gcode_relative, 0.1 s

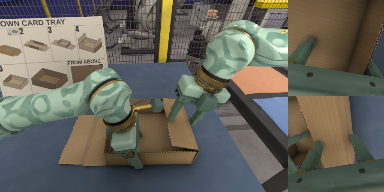R 514 -125 82, 1 29 -96, 0 -96 -29, 57. L 470 1 16, 1 -26 -97, -100 2 -2, 82. Base. Head -3 40. Camera 258 -5 383, 77 -4 -64, -5 -100 0

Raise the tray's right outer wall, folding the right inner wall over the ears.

T2 G91 G1 X0.0 Y0.0 Z0.0 A0.0 B0.0 C0.0 S81.0
